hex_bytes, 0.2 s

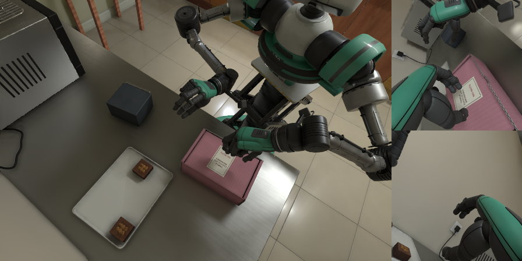R 2 530 375, -73 40 -55, -23 -90 -36, 66, tips 15 6 124, 24 87 125, 6 88 126, -10 40 66, -21 39 60. L 169 559 258, -19 97 -17, 86 8 -51, 38, tips 15 -20 124, 23 -73 125, 6 -74 125, -9 -40 66, -21 -39 60. Base. Camera 1586, 7 86 51, 100 -8 0

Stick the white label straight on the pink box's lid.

8008008008008008003437FF7C180080084D80080185280080080080080080080074F9F1707800800800949800800800800800800800800800800800800800800800800800800
